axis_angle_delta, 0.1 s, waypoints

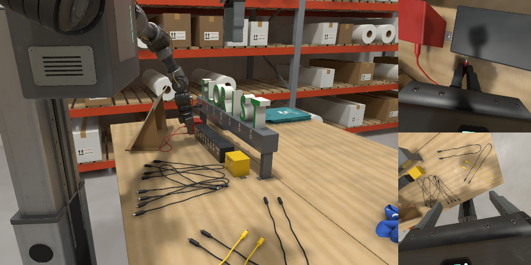R 379 -76 534, 0 0 -100, 0 -100 0, 110. L 295 726 48, 16 30 -94, 26 -93 -26, 11. Base. Camera 270 -728 530, 5 95 -32, 100 -5 -1

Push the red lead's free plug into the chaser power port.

right position: 0.0 0.0 0.1
left position: 0.9 0.1 -0.1; gripper: 0.0
base: 0.0 0.0 0.0
